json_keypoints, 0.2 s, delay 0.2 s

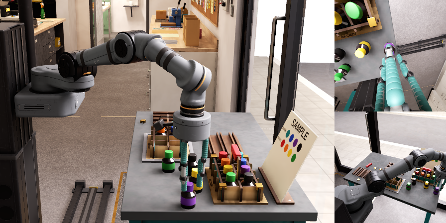R 537 -452 76, -1 0 -100, 50 -87 -1, 42. Base. Camera 442 -1533 620, 3 95 -30, 100 -2 2
{"arm": {"points": [537.7, -451.9, 195.8, 521.4, -424.7, 76.0, 552.0, -478.3, 75.6]}, "base": [0.0, 0.0, 0.000]}

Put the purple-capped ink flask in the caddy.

{"arm": {"points": [537.1, -451.3, 186.0, 526.0, -433.0, 66.1, 546.7, -469.2, 65.9]}, "base": [0.0, 0.1, 0.000]}
